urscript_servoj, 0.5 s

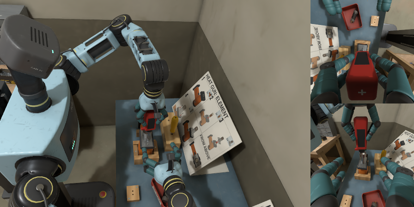R joints 62 66 -62 113 143 -60 21, 407 -84 286, -13 93 -34, 99 14 0, 83, tips 19 -50 131, 19 50 131, -19 49 131, -19 -50 131. L joints 118 26 -91 104 116 -95 84, 387 38 320, 1 1 -100, -100 -8 -1, 32, tips 20 24 130, 19 -25 130, -19 -25 130, -19 26 130. Torso joints 735. Base. Camera 291 -455 946, 14 66 -73, 99 -12 9
servoj([1.0830, 1.1570, -1.0734, 1.9760, 2.4982, -1.0398, 0.3613]) # right
rq_move(65) # right
set_thumb([0.019, -0.050, 0.131]) # right
set_index([0.019, 0.050, 0.131]) # right
set_middle([-0.019, 0.049, 0.131]) # right
set_ring([-0.019, -0.050, 0.131]) # right
servoj([2.0597, 0.4482, -1.5876, 1.8158, 2.0283, -1.6545, 1.4631]) # left
rq_move(181) # left
set_thumb([0.020, 0.024, 0.130]) # left
set_index([0.019, -0.025, 0.130]) # left
set_middle([-0.019, -0.025, 0.130]) # left
set_ring([-0.019, 0.026, 0.130]) # left
set_torso([0.735])
set_base([0.000, 0.000, 0.0000])

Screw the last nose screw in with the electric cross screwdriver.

set_index([0.019, 0.049, 0.131]) # right
set_middle([-0.019, 0.050, 0.131]) # right
servoj([2.0545, 0.4504, -1.5905, 1.8206, 2.0189, -1.6473, 1.4616]) # left
rq_move(215) # left
set_thumb([0.019, 0.004, 0.123]) # left
set_index([0.020, 0.010, 0.114]) # left
set_middle([-0.018, 0.012, 0.110]) # left
set_ring([-0.019, -0.013, 0.110]) # left
set_base([0.000, 0.000, -0.0001])
